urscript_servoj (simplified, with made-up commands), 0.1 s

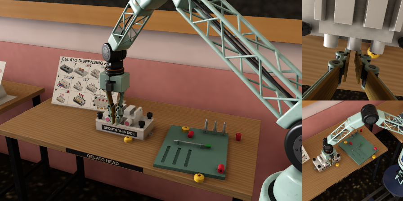R joints 29 54 84 1 43 61, 818 -428 102, 0 2 -100, -100 1 0, 12. Torso joints 229. Base. Camera 207 712 765, 32 -86 -40, -93 -36 2
servoj([0.5043, 0.9353, 1.4648, 0.0229, 0.7506, 1.0631])
rq_move(237)
set_torso([0.229])
set_base([0.000, 0.000, 0.0000])

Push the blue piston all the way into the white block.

servoj([0.5103, 0.9377, 1.4587, 0.0055, 0.7446, 1.0700])
